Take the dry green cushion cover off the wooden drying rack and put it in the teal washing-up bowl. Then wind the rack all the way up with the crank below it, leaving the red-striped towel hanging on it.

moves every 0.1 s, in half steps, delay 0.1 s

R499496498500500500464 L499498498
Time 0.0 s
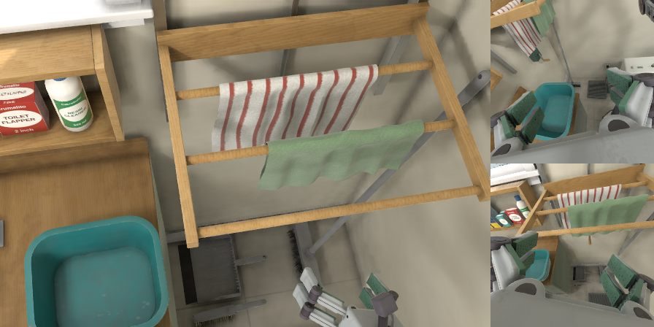C564 R549720303471554579591540506112e600778227 L435752273571557542550502414112e327794249

R502494509503498497500
R510492527508496492500
R520490551512494486500
R528486569515490483500
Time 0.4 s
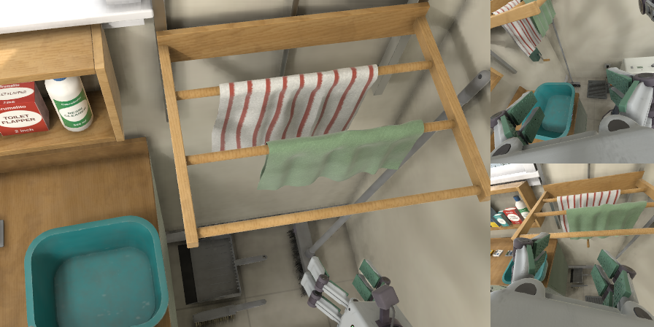C564 R551720308472552581593536509076e600778227 L436752273571557542550502414112e327794249

R534486579518488480500
R535486583517490475500
R534486585513492474500
R532488585506494475500
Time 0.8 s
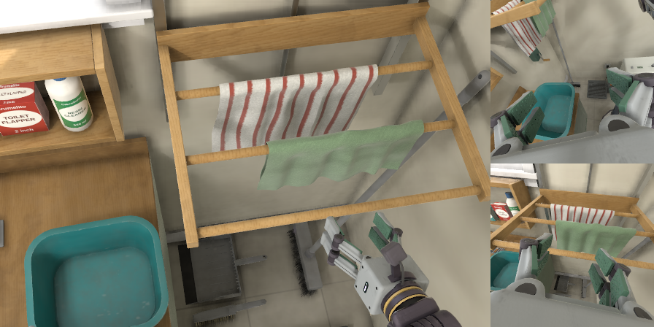C564 R559718326473548583596519520076e600774229 L436752274571557542550502414112e327794249

R530494584498498475500
R530498584489502477500
R525500572486506482500
R519500554489506487500
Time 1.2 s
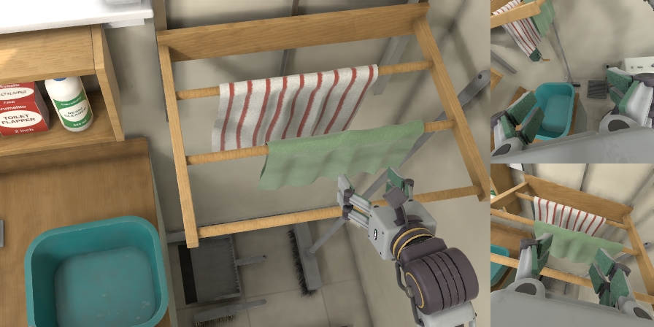C564 R566717345480556580598504521076e598762234 L436752274571557542550502414112e327794249

R511498532494504492500
R504496509497504497500
hold
hold
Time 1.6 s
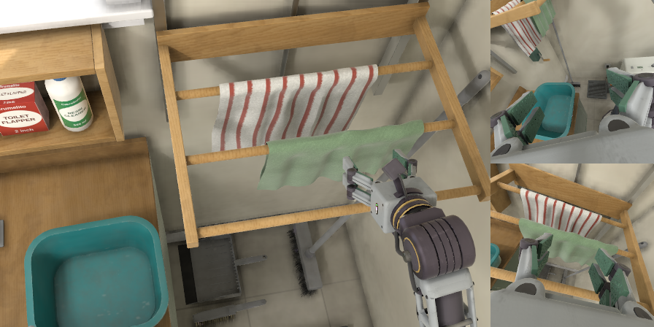C564 R568718351486561578598500518076e596754238 L436752274571557542550502414112e327793249

R497496497
hold
hold
R495494495
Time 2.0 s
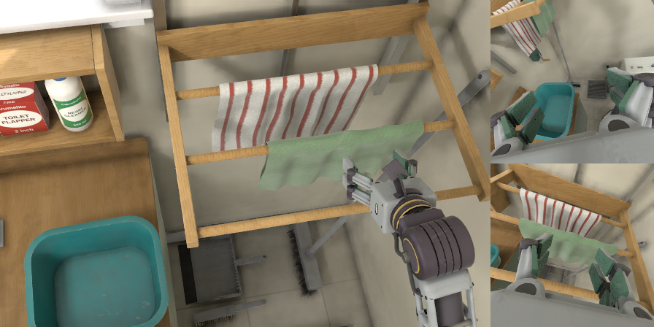C564 R568718351486561578598500518076e596754238 L436752274571557542550502414112e327793249

R495492495
hold
hold
hold
R492512516
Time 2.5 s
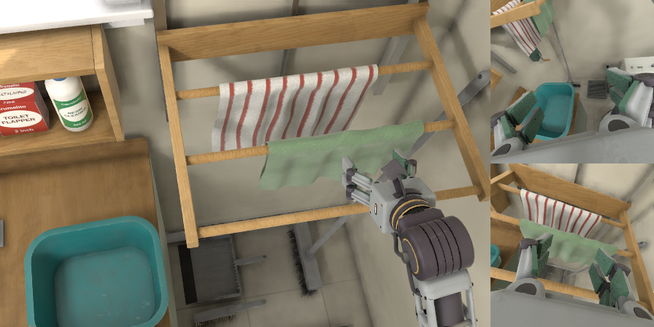C564 R568717351486561578598500518076e596753238 L436752274571557542550502414112e327793249

R484530539
R478548561
R475554572e490494524
R478554569e489496526
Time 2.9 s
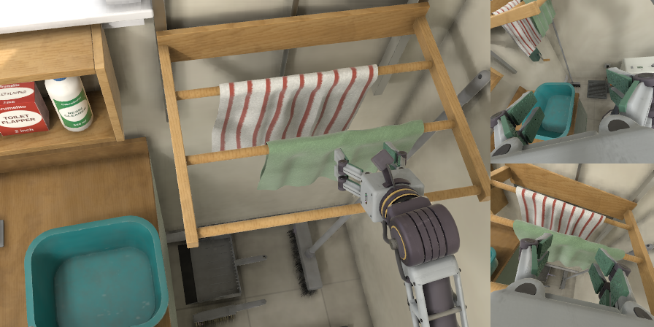C564 R565724359486561578598500518076e595752240 L436752273571557542550502414112e327793249

R483544558502498499500
R488528538
R493516519502500500500
R496504507
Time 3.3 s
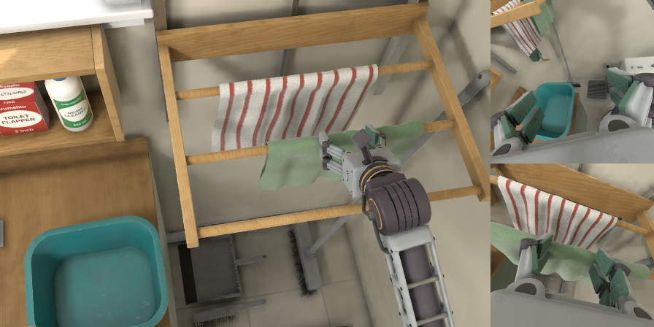C564 R562734372485561578598500519076e593751244 L436752274571557542550502414112e327793250

hold
hold
hold
R497506505
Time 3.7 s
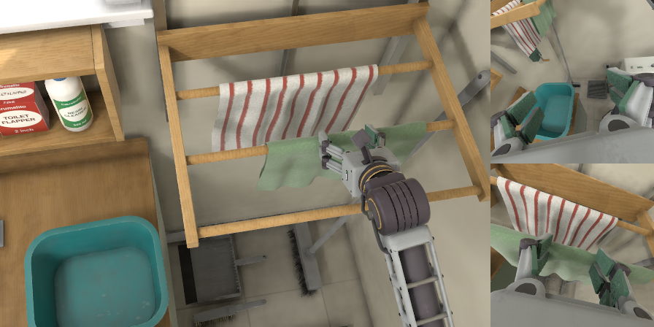C564 R562734372485560578598500519076e593751244 L436752273571557542550502414112e327794250

L498498500
R497504505500500500490
R497504505500500500490
R497502503500500500490
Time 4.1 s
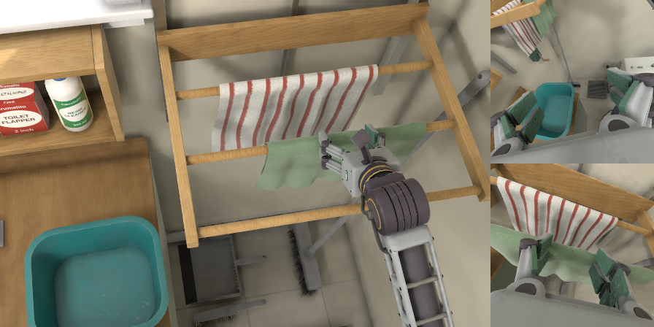C564 R562734372485560578598500518075e593751244 L436752273571557542550502414112e327794250

R497506503500500500490
R497504503500500500490
R499506504498500500490 L498498500
R499504504498500500490
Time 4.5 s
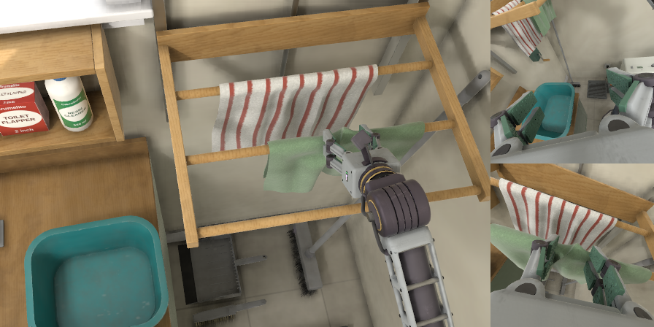C564 R562733371485560579598500519057e593751244 L436752273571557542550502414112e327794250

R497504503500500500490
R497504503500500500490
R498504501500500500490
R498502501500500498490
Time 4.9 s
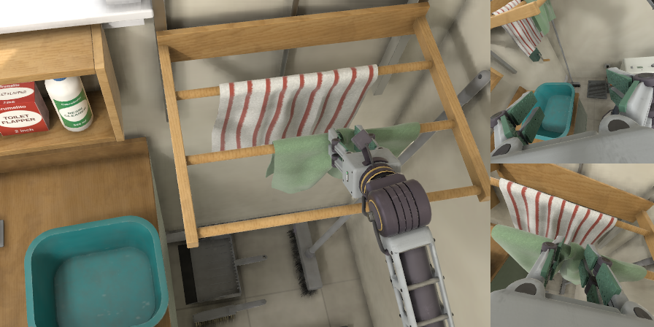C564 R562733371485560578598500518038e593751244 L436752273571557542550502414112e327794250

R498502501500500498490
R498502501500500500490
R498500501500500500490
R498500500500500500491
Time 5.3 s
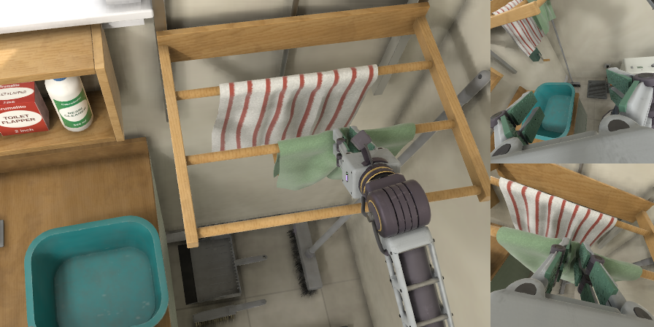C564 R562733371485560578598500519019e593751244 L435752273571557542550502414112e327794250

R496500499500500500494
R496500501500500500495
R496500501
hold
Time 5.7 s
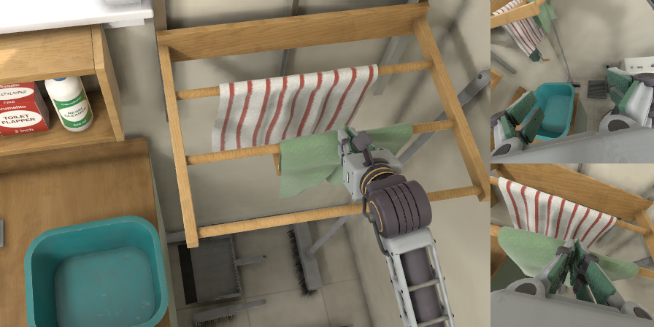C564 R563733371486561578598500518005e594751244 L436752273571557542550502414112e327794250

R496498501
hold
hold
hold
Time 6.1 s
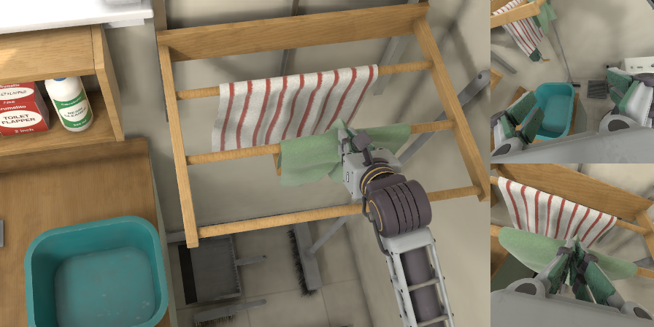C564 R562733371486561578598500518004e594751244 L436752273571557542550502414112e327794249

hold
hold
R496498501
hold
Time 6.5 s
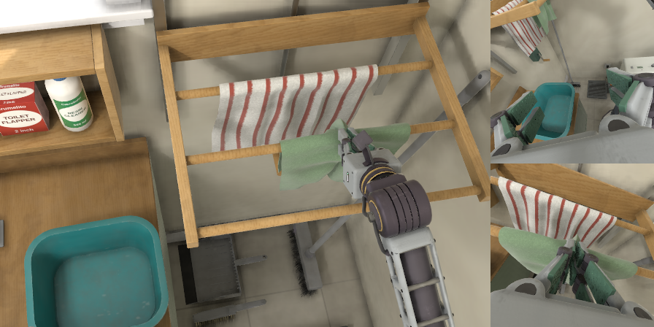C564 R562733371485561578598500518004e594751244 L436752273571557542550502414112e327794249

hold
hold
hold
hold
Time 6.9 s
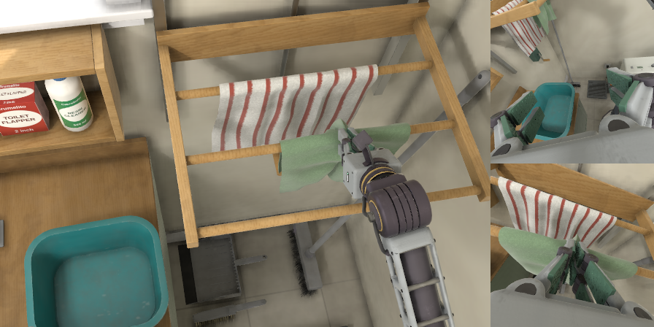C564 R562733371485561578598500518004e594751244 L436752273571557542550502414112e327794249

hold
hold
hold
hold
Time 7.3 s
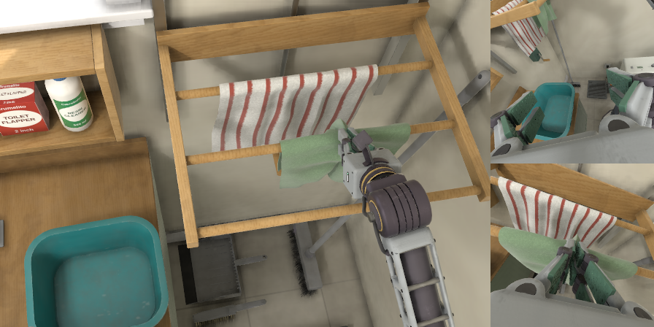C564 R562733371485561578598500518004e594751244 L436752273571557542550502414112e327794250

hold
hold
hold
hold
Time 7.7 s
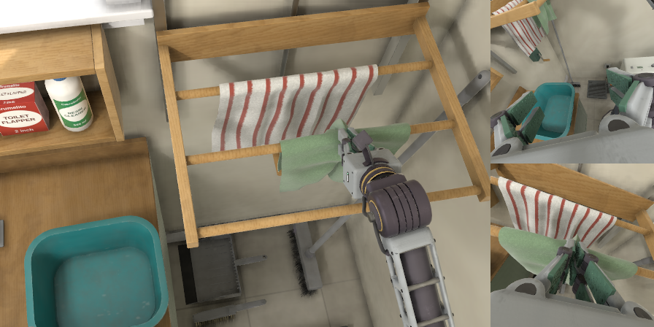C564 R562733371485561578598500518004e594751244 L436752273571557542550502414112e327794250

hold
hold
hold
hold
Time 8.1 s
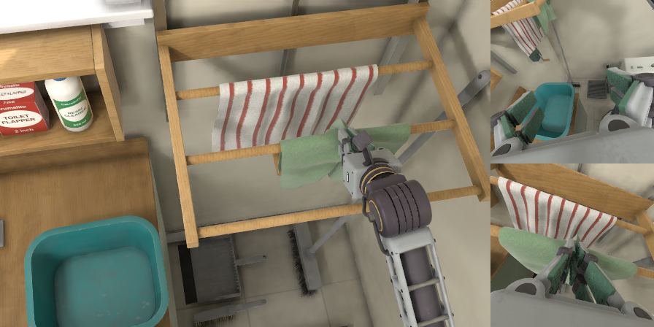C564 R562733371485561578598500518004e594751244 L436752273571557542550502414112e327794250

hold
hold
hold
hold
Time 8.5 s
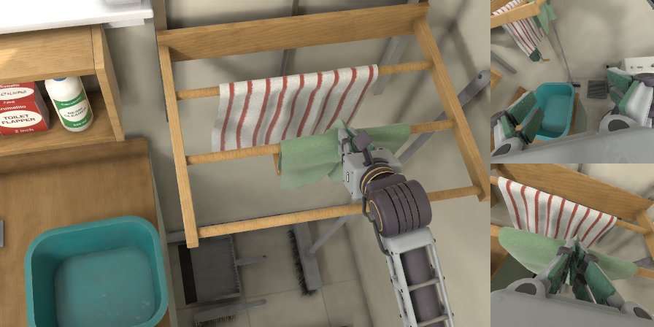C564 R562733371485561578598500518004e594751244 L436752273571557542550502414112e327794250

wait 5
R495476495502498500500
R494452492502494500500
R489426487504492501500
R484410482504490501500
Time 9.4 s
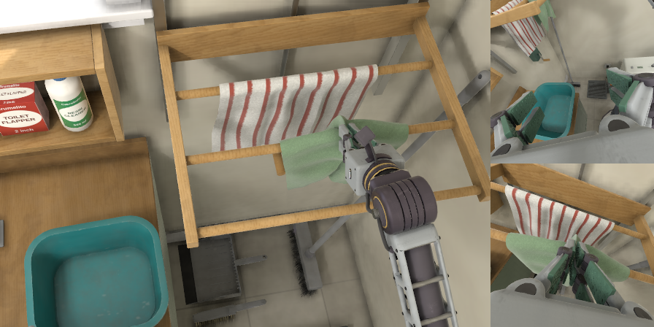C564 R562728371483560578598500521004e593749244 L436752274571557542550502414112e327794249

R475400477504488501500
R467402477506486501500
R458404479506484501500e474460520
R452410479506484501500
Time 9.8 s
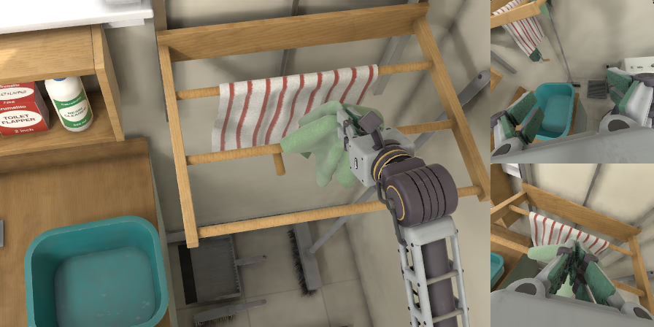C564 R556707367475557578595501530004e589740246 L436752273571557542550502414112e327793250

R441418479506482501500
R436422475508482502500
R429428472508480502500
R423436468507480504500
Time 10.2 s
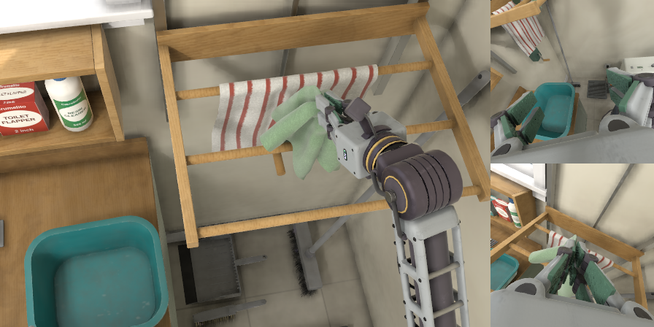C564 R544690362464553576590500543004e583731249 L436752274571557542550502414112e327793249

R420446465505478503500
R420454465505478503500e480484514
R431466470506482501500e486492513
R448480477506488501500e492496508
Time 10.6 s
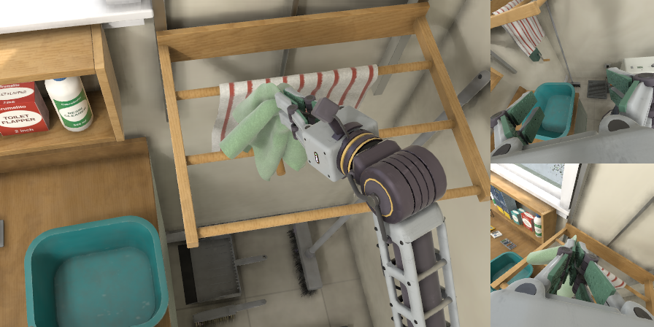C564 R527680356451550572583500556004e579726251 L435752273571557542550502414112e327793250

R471488484
R490492491502496500500
R497494495
hold
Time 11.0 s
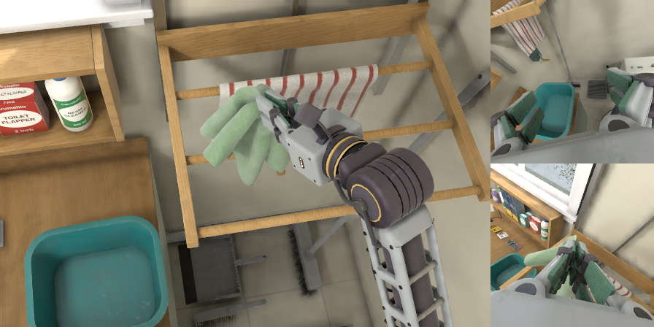C564 R522678354448548570580499560004e578725252 L436752273571557542550502414112e327793250

hold
hold
R497496495
R498496493
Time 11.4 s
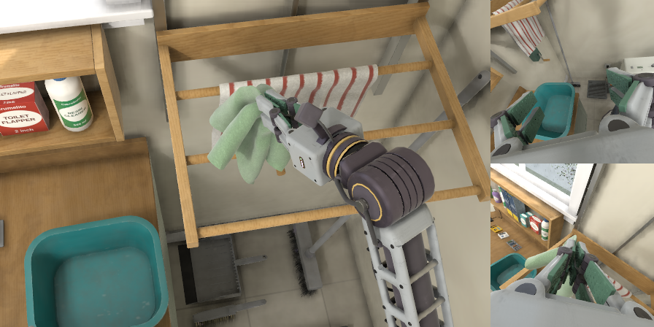C564 R522678354447548570580499560004e578725252 L436752274571557542550502414112e327793250

hold
hold
hold
hold
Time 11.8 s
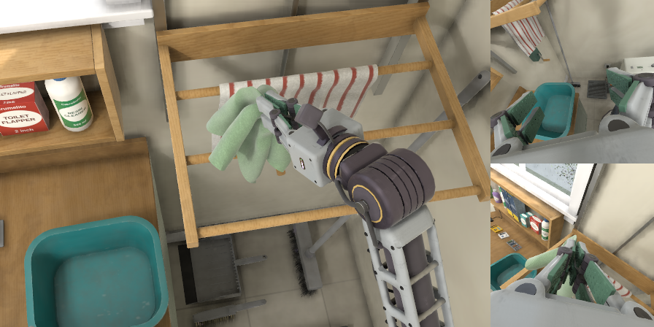C564 R522678353447548570580499560004e578725251 L436752273571557542550502414112e327793250

hold
hold
hold
hold
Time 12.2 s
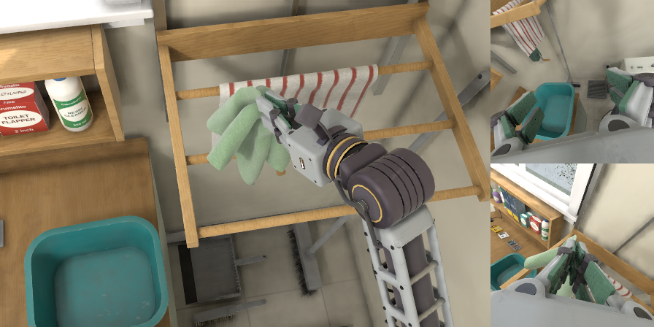C564 R522678353447548570580499560004e578725251 L436752273571557542550502414112e327793250

hold
hold
hold
hold
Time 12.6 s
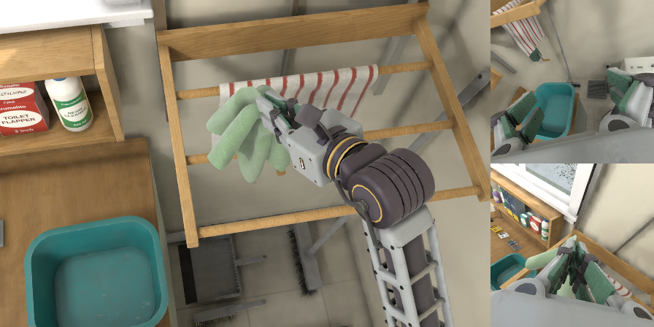C564 R522678353447548570580499560004e578725251 L436752273571557542550502414112e327793250

hold
hold
R474494489500504502500
R445492480501506504500
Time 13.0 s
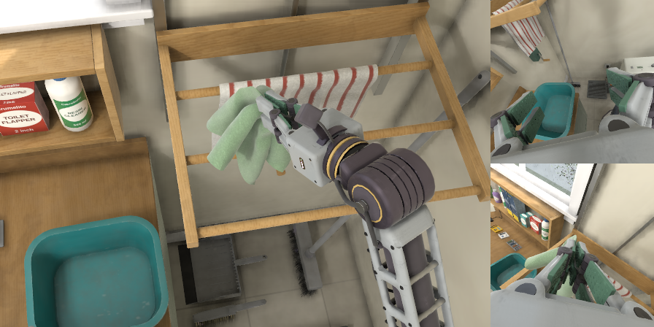C564 R522678353448548570580500560004e578725251 L436752273571557542550502414112e327793250

R417490471501508504500
R402490465501512504500e488482499
R394494463502512507500e485480502
R394500463502510507500e483478502
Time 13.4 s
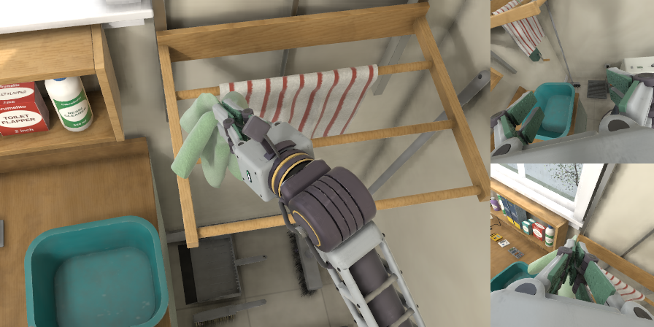C564 R504677348451546575584502554004e577722250 L435752273571557542550502414112e327793250

R397510466502510507500e479476501
R397514466502510507500e477474500
R397524466500508506500e475474502
R400532464500506506500e474476504
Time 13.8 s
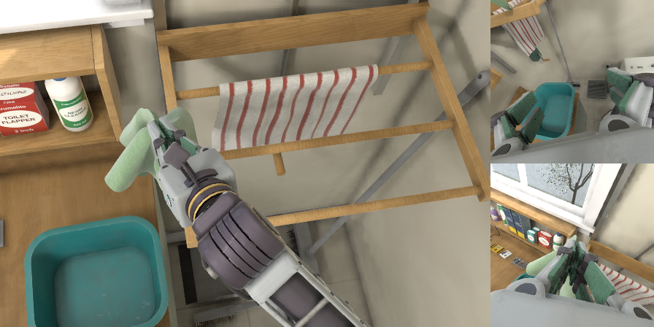C564 R481680341455542579588506547004e573717250 L436752273571557542550502414112e327793250

R405544468501504504500e478482505
R411554469503500505500e480484507
R420566473e487492509
R430576476501496502500e491498512
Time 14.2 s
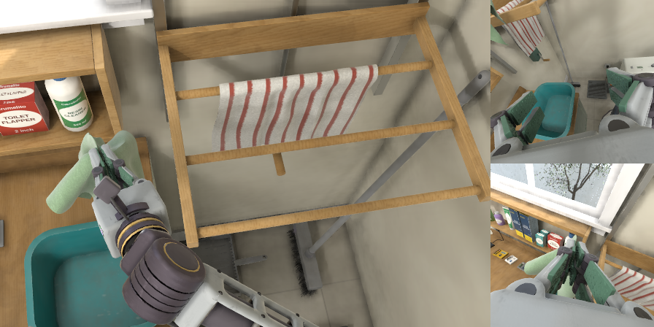C564 R461691335456540581589508544004e568713250 L435752273571557542550502414112e327793250

R441584479501494502500e497506514
R449592481502490500500e500512516
R458596485500488498500e506518518
R466600487500486498500e507524520
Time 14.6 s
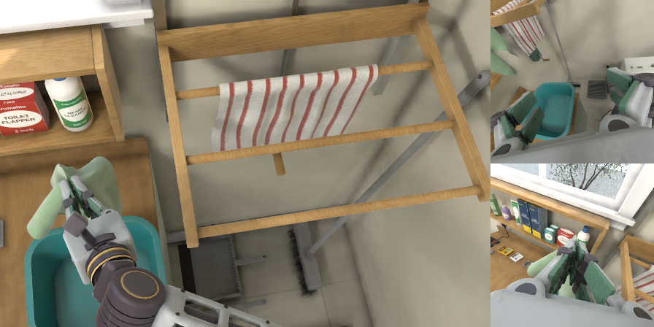C564 R449711331452539579587508549004e568713252 L435752273571557542550502414112e327793250

R474602489500484498500e514530520
R478604488500482498500e515534522
R484604490501480496500e515536522
R488604491501480496500e515538522
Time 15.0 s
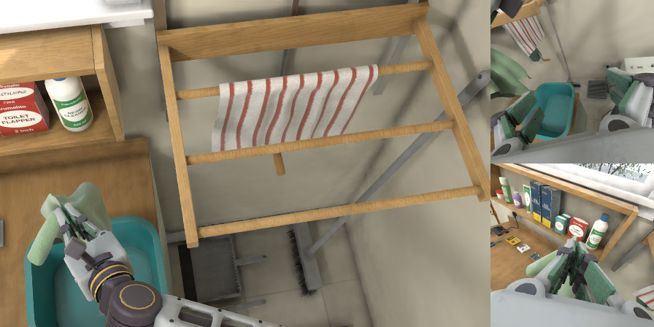C564 R443734329444539573581507559004e570719256 L435752273571557542550502414112e327793250

R490606491501480494500e515540522
R490606491501478494500e513542522
R492608492501476494500e513544522
R496604493501476494500e509542521
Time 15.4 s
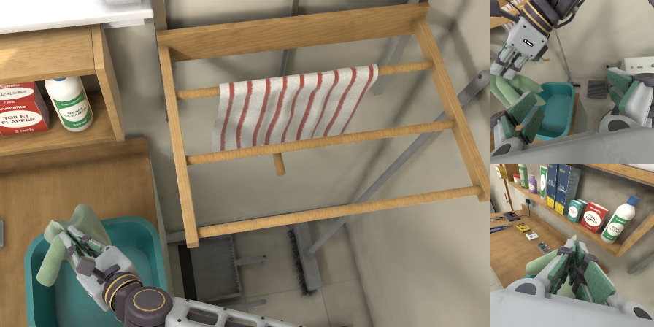C564 R441757328434541563570503571003e574728260 L435752273571557542550502414112e327793250

R498586493501480494500e506534518
R498564491499484496500
R498532493
R499508496
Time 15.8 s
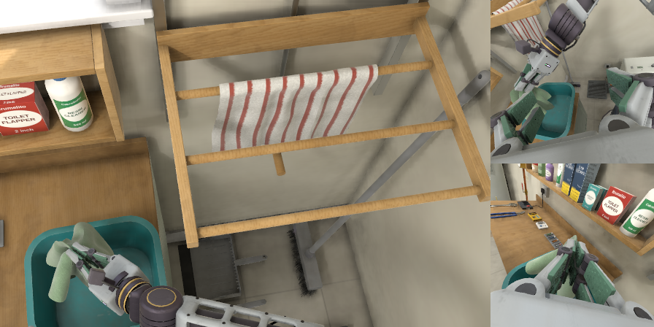C564 R440775327428543554560501580003e576735264 L435752274571557542550502414112e327793250

hold
hold
hold
hold
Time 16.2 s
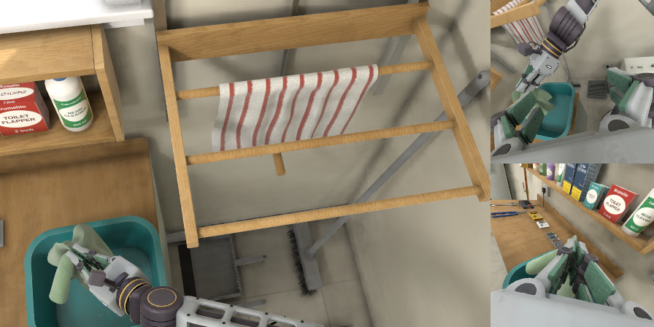C564 R440775327428543554560501580003e576736264 L435752273571557542550502414112e327793250

R502498500
hold
R502496499
R500496498
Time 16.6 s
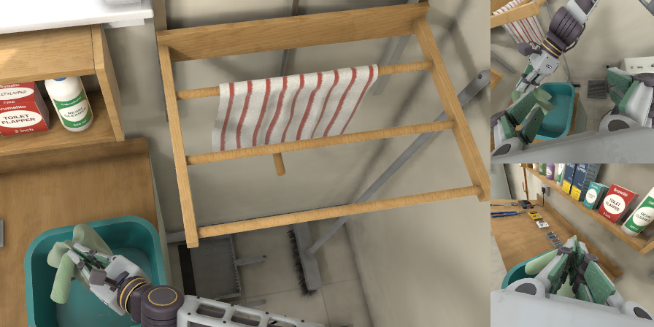C564 R440775327428543554560501580003e576736264 L435752273571557542550502414112e327793250

hold
hold
hold
hold
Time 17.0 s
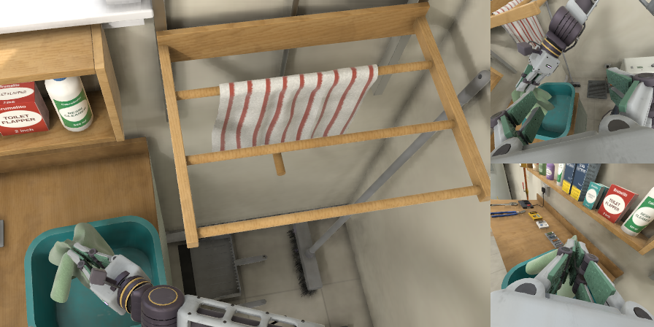C564 R440775327428543554560501580003e576736264 L435752273571557542550502414112e327793250

hold
hold
hold
hold
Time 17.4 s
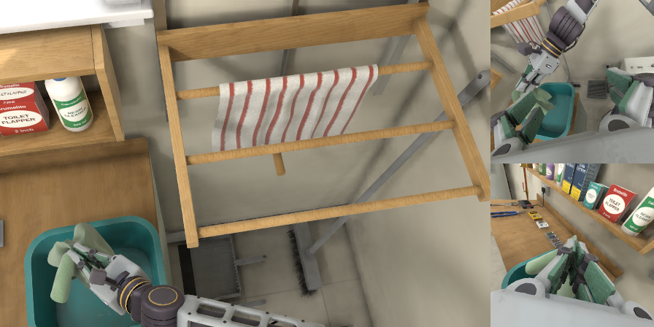C564 R440775327428543554560501580003e576736264 L435752273571557542550502414112e327793250

hold
hold
hold
hold
R500524498499500496500
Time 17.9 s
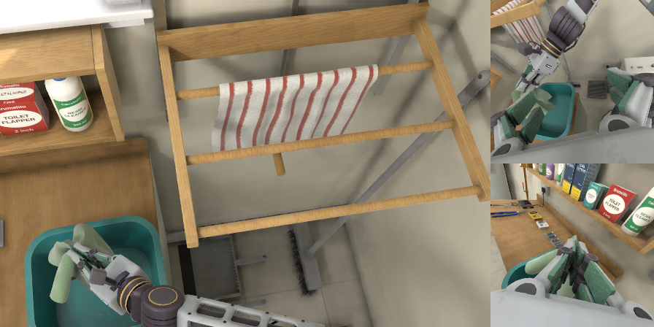C564 R440775327428543554560501580003e576736264 L435752273571557542550502414112e327793250

R499554498496500491500
R496580499491500487500
R495598503487500484500
R491608504488498482500
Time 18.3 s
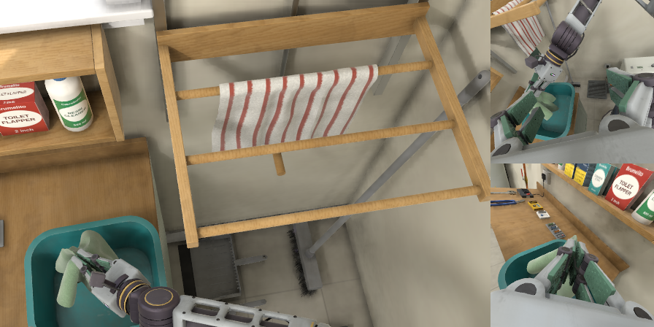C564 R440789327431551552560500580003e574736267 L435752273571557542550502414112e327793250

R488608505488498482500
R483604510488500482500
R481602512488500482500
R479588511489500485500
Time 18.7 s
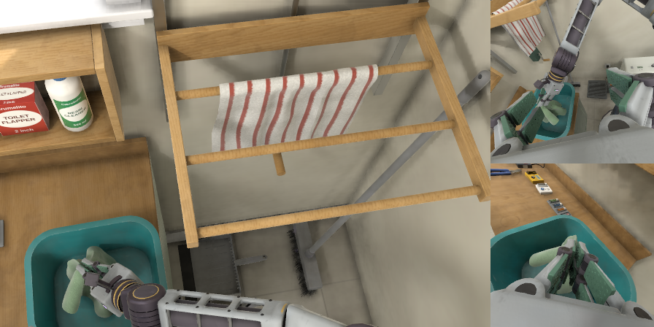C564 R437812330438564546560500580003e564738277 L435752273571557542550502414112e327793250

R481570512493500488500
R481554510494500490500
R483544508496500493500
R491524504497500495500
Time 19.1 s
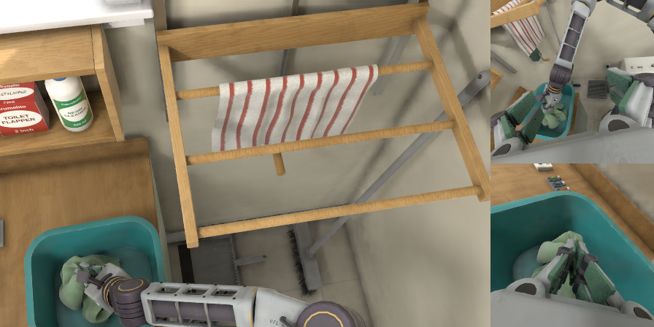C564 R433828333444572542560500580003e552740285 L435752273571557542550502414112e327793250

hold
hold
hold
hold
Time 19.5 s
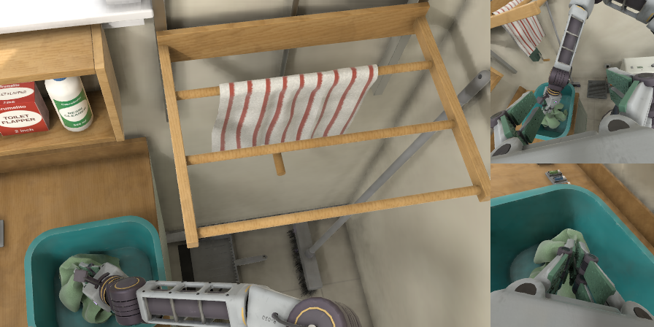C564 R432830333446573541560499580003e549740287 L435752273571557542550502414112e327793250

hold
R500498498500500500540
R500498498500500500540
R500496498500500500540
R500496498500500500540
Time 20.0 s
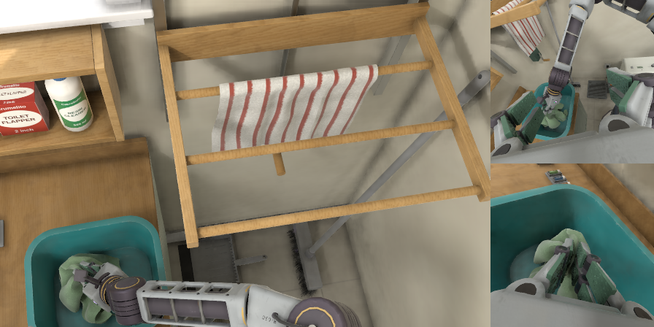C564 R432830334446573541560499580017e549740287 L435752273571557542550502414112e327793250

R500496498502500500529
R500498498
R500498498500500500500
hold
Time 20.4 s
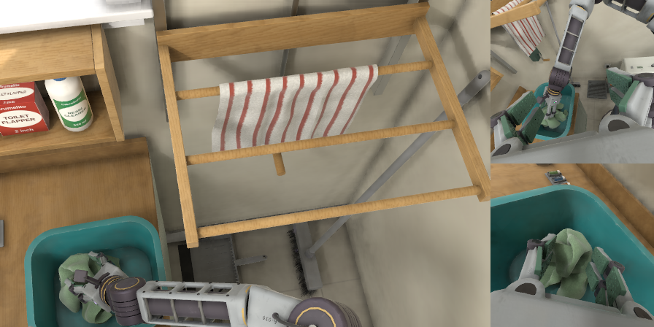C564 R432830334445573541560499580065e549740287 L435752273571557542550502414112e327793250

R513490499502500500500
R533476500504498501500
R559460505508498500500
R579448508512498501500
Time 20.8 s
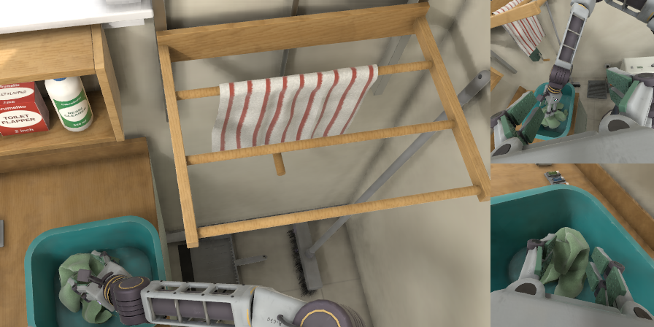C564 R435828334445572542559498581065e552739285 L435752274571557542550502414112e327793250

R593444509512498501500
R598446511512498501500
R600450513514500502500
R601454515515502500500
